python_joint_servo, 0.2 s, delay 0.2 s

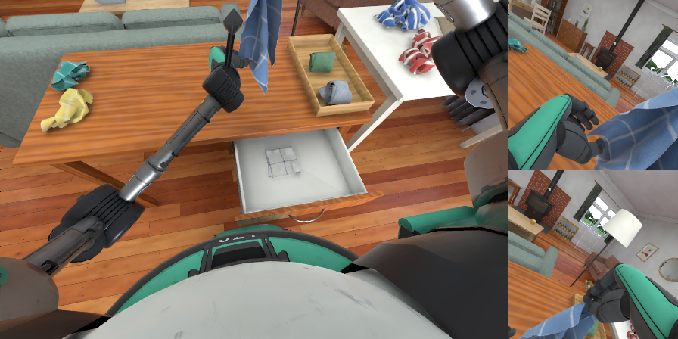R joints 90 34 -60 107 29 -100 65, 595 -128 1164, 41 -11 -90, 87 -23 43, 0, tips 14 41 124, 23 49 125, 4 50 126, -13 47 122, -27 49 109. L joints 41 10 -51 102 -20 -68 128, 600 -63 973, 64 -65 -41, -71 -71 1, 24, tips 15 -28 124, 21 -67 125, 4 -65 125, -13 -67 121, -28 -67 109. Torso joints 244. Base. Head -10 58. Camera 119 -12 1273, 41 -9 -91, -17 -98 2
right.servo_j([1.575, 0.602, -1.041, 1.875, 0.499, -1.739, 1.128])
right.gripper.move(0.000)
right.move_thumb(0.014, 0.041, 0.124)
right.move_index(0.023, 0.049, 0.125)
right.move_middle(0.004, 0.050, 0.126)
right.move_ring(-0.013, 0.047, 0.122)
right.move_little(-0.027, 0.049, 0.109)
left.servo_j([0.717, 0.180, -0.894, 1.788, -0.348, -1.190, 2.235])
left.gripper.move(0.024)
left.move_thumb(0.015, -0.028, 0.124)
left.move_index(0.021, -0.067, 0.125)
left.move_middle(0.004, -0.065, 0.125)
left.move_ring(-0.013, -0.067, 0.121)
left.move_little(-0.028, -0.067, 0.109)
torso.move(0.244)
base.move(0.000, 0.000, 0.000)
head.move(-0.176, 1.013)

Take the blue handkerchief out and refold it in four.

right.move_thumb(0.017, 0.059, 0.117)
right.move_index(0.020, 0.037, 0.120)
right.move_middle(0.005, 0.043, 0.122)
right.move_ring(-0.013, 0.048, 0.122)
left.gripper.move(0.011)
left.move_thumb(0.015, -0.034, 0.124)
left.move_index(0.021, -0.059, 0.125)
left.move_middle(0.004, -0.057, 0.125)
left.move_ring(-0.013, -0.060, 0.121)
left.move_little(-0.028, -0.060, 0.109)
